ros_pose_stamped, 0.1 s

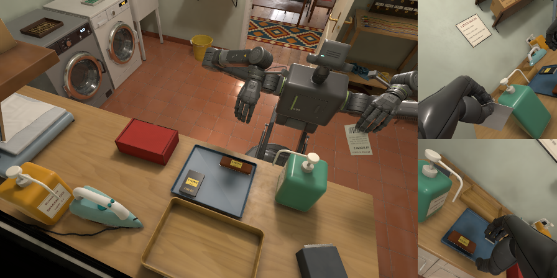R 439 -247 243, 14 0 -99, 99 1 14, 52, tips 15 13 124, 21 80 125, 4 81 125, -12 81 121, -28 82 109. L 414 138 318, 50 -26 -83, -73 38 -56, 0, tips 15 -42 123, 21 -53 125, 4 -54 125, -12 -52 122, -28 -51 109. Base. Camera 1118 -174 897, -60 -21 -77, -36 93 3
right_pose: {position: {x: 0.4392, y: -0.2469, z: 0.2431}, orientation: {x: 0.702, y: 0.708, z: 0.051, w: 0.049}}
right_gripper: {position: 0.0523}
right_thumb: {thumb_x: 0.0151, thumb_y: 0.0132, thumb_z: 0.1244}
right_index: {index_x: 0.0210, index_y: 0.0804, index_z: 0.1254}
right_middle: {middle_x: 0.0041, middle_y: 0.0806, middle_z: 0.1251}
right_ring: {ring_x: -0.0123, ring_y: 0.0810, ring_z: 0.1214}
right_little: {little_x: -0.0275, little_y: 0.0823, little_z: 0.1090}
left_pose: {position: {x: 0.4139, y: 0.1380, z: 0.3179}, orientation: {x: -0.495, y: 0.818, z: -0.252, w: 0.153}}
left_gripper: {position: 0.0000}
left_thumb: {thumb_x: 0.0152, thumb_y: -0.0422, thumb_z: 0.1234}
left_index: {index_x: 0.0210, index_y: -0.0530, index_z: 0.1254}
left_middle: {middle_x: 0.0043, middle_y: -0.0537, middle_z: 0.1245}
left_ring: {ring_x: -0.0119, ring_y: -0.0523, ring_z: 0.1216}
left_little: {little_x: -0.0279, little_y: -0.0512, little_z: 0.1091}
base: {forward: 0.0000, left: 0.0000, turn_left: 0.000}

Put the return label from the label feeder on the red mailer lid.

right_pose: {position: {x: 0.4393, y: -0.2468, z: 0.2434}, orientation: {x: 0.702, y: 0.708, z: 0.051, w: 0.049}}
right_gripper: {position: 0.0522}
right_thumb: {thumb_x: 0.0147, thumb_y: 0.0130, thumb_z: 0.1244}
right_index: {index_x: 0.0211, index_y: 0.0805, index_z: 0.1254}
left_pose: {position: {x: 0.4055, y: 0.1346, z: 0.3219}, orientation: {x: -0.494, y: 0.819, z: -0.252, w: 0.150}}
left_gripper: {position: 0.0004}
left_thumb: {thumb_x: 0.0163, thumb_y: -0.0492, thumb_z: 0.1212}
left_index: {index_x: 0.0204, index_y: -0.0469, index_z: 0.1232}
left_middle: {middle_x: 0.0044, middle_y: -0.0524, middle_z: 0.1239}
left_ring: {ring_x: -0.0118, ring_y: -0.0519, ring_z: 0.1214}
left_little: {little_x: -0.0278, little_y: -0.0512, little_z: 0.1091}
base: {forward: 0.0000, left: -0.0002, turn_left: 0.000}
